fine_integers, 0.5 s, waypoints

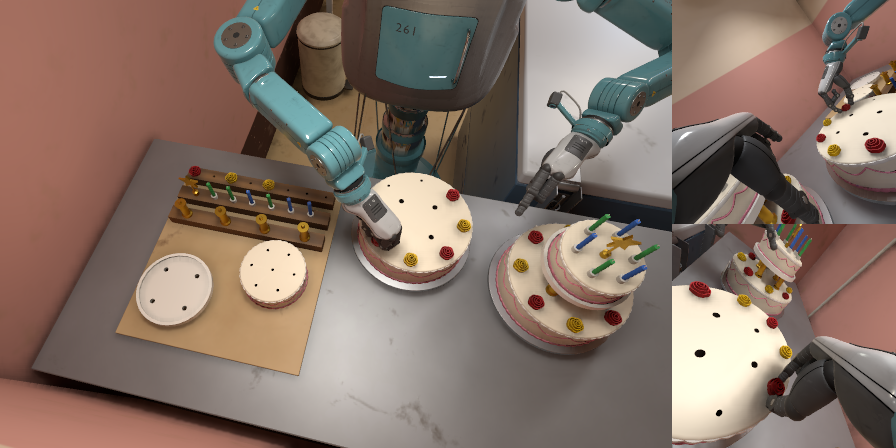R 571 -17 122, 0 0 -100, 53 85 0, 14, tips 15 26 124, 15 67 126, 7 45 62. L 462 241 193, 39 -28 -88, -81 35 -47, 71, tips 15 12 123, 15 -104 124, 6 -44 75. Base. Camera 914 -22 842, -44 -10 -89, -22 98 0
57087,-1702,12157,-8686,-30150,54,1427,1528,2639,12417,1531,6666,12552,691,4466,6249,46220,24058,19279,-15514,24289,-6751,7100,1526,1228,12300,1540,-10369,12441,642,-4377,7469,0,0,0

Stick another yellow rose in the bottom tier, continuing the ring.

55050,-6514,14957,-8638,-30180,46,2260,1525,2020,12417,1531,7304,12556,591,4335,7220,46209,24044,19306,-15513,24289,-6750,7117,1524,1199,12310,1527,-10570,12417,664,-4371,7461,-2,-24,1
